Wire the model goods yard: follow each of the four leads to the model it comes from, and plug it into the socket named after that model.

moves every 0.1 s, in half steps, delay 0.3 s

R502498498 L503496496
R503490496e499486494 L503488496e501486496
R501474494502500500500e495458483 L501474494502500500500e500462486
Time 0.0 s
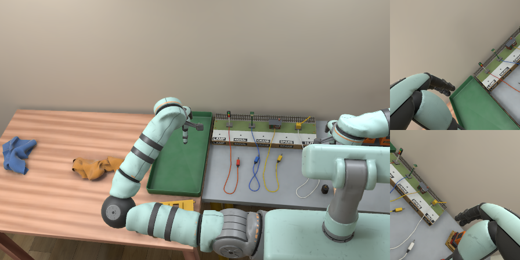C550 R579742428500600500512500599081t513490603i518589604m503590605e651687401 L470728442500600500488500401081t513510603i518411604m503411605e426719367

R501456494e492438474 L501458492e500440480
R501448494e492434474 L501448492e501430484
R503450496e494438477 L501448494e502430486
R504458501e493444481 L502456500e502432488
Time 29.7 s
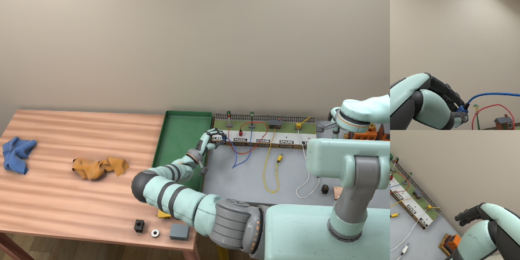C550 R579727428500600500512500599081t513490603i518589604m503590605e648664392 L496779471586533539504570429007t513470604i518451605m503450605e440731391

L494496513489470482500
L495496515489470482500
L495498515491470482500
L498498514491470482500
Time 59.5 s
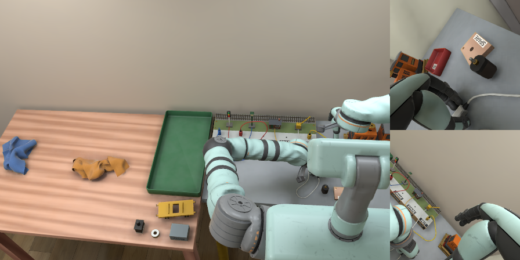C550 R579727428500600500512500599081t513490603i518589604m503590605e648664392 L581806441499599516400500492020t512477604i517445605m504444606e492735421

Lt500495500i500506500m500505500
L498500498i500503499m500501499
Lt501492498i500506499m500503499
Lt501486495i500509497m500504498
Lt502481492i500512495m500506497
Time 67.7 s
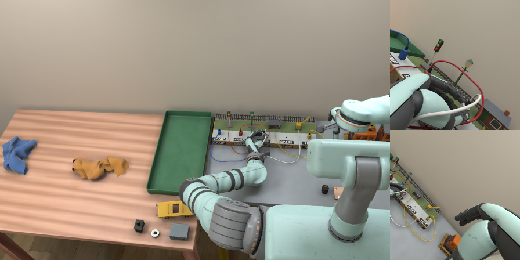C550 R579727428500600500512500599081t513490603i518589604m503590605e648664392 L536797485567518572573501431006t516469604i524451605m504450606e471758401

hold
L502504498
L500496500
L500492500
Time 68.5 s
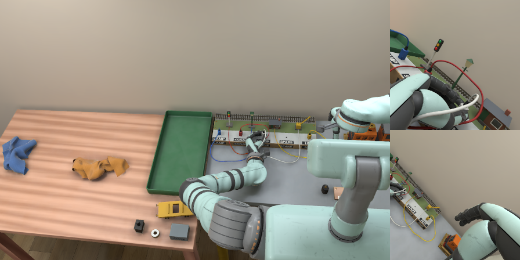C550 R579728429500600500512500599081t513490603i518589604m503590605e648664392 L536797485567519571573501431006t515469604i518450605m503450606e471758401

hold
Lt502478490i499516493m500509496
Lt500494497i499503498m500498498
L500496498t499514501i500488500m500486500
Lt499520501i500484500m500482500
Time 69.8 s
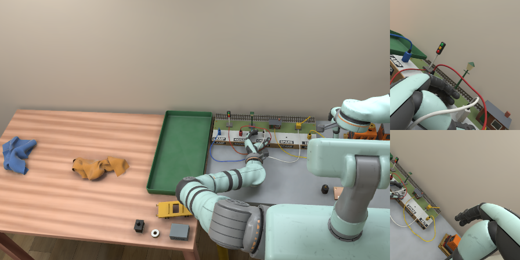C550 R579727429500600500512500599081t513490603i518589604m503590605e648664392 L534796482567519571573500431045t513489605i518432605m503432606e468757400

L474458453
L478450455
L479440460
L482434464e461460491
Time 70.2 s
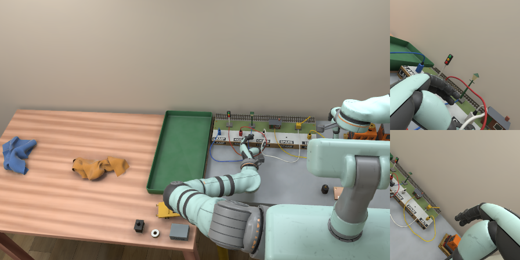C550 R579727428500600500512500599081t513490603i518589604m503590605e648664392 L529790472567520571573500431044t513489605i518432605m503432606e459754396

L487434469
L490438476
L493452484
L497464491
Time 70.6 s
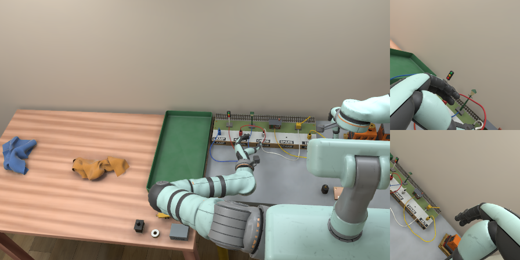C550 R579727428500600500512500599081t513490603i518589604m503590605e648664392 L524777464567519571573500431044t513489605i518432605m503432606e449747392

L501480496
hold
L500496498
hold
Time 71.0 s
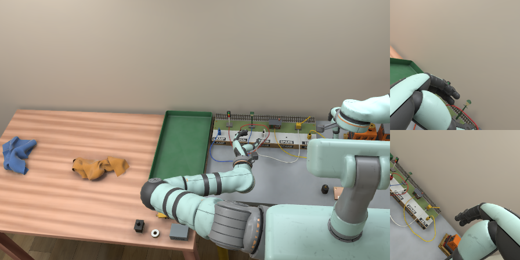C550 R579727428500600500512500599081t513490603i518589604m503590605e648664392 L522768461567519571573500431044t513489605i518432605m503432606e445741391

hold
hold
hold
hold
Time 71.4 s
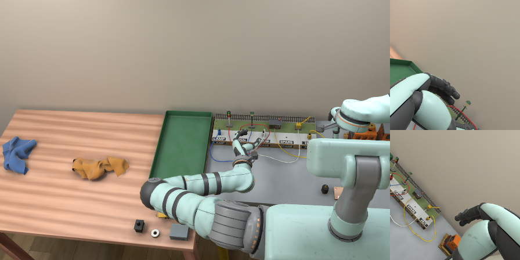C550 R579727428500600500512500599081t513490603i518589604m503590605e648664392 L522768461568519571573500431044t513489605i518432605m503432606e445741391

hold
hold
hold
hold
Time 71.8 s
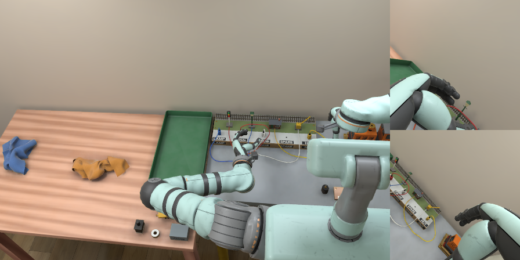C550 R579727428500600500512500599081t513490603i518589604m503590605e648664392 L522768461568519571573500431044t513489605i518432605m503432606e445741391

hold
hold
hold
hold
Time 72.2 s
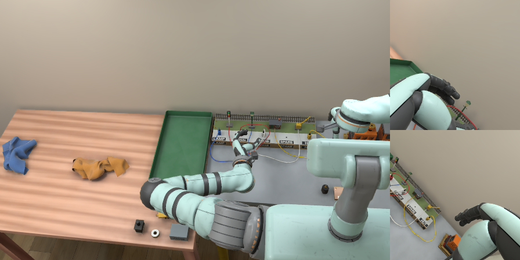C550 R579727428500600500512500599081t513490603i518589604m503590605e648664392 L522768461568519571573500431044t513489605i518432605m503432606e445741391

done
